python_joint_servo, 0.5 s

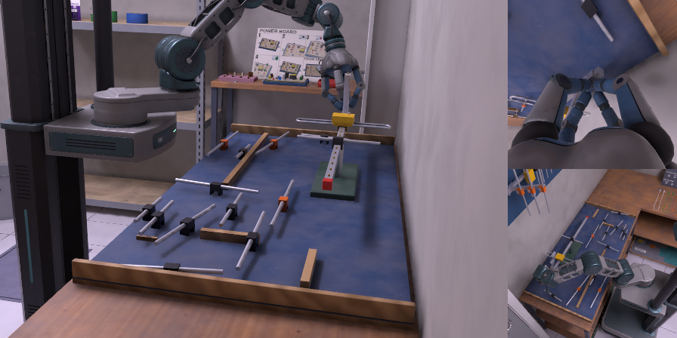R joints -38 -2 39 73 51 57 1, 638 262 151, 27 -33 -91, 95 -5 30, 12, tips 0 -16 157, 16 0 157, 0 16 156, -16 0 157. Torso joints 583. Base. Camera 696 -1388 445, -18 94 -29, 98 20 3
arm.servo_j([-0.670, -0.033, 0.686, 1.282, 0.890, 0.994, 0.009])
arm.gripper.move(0.012)
arm.move_thumb(0.000, -0.016, 0.157)
arm.move_index(0.016, 0.000, 0.157)
arm.move_middle(0.000, 0.016, 0.156)
arm.move_ring(-0.016, 0.000, 0.157)
torso.move(0.583)
base.move(0.000, 0.000, 0.000)

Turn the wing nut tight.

arm.servo_j([-0.798, 0.147, 0.699, 1.263, 0.866, 0.985, 1.059])
arm.move_thumb(0.000, -0.016, 0.156)
arm.move_index(0.014, 0.000, 0.156)
arm.move_middle(0.000, 0.015, 0.156)
arm.move_ring(-0.015, 0.000, 0.156)
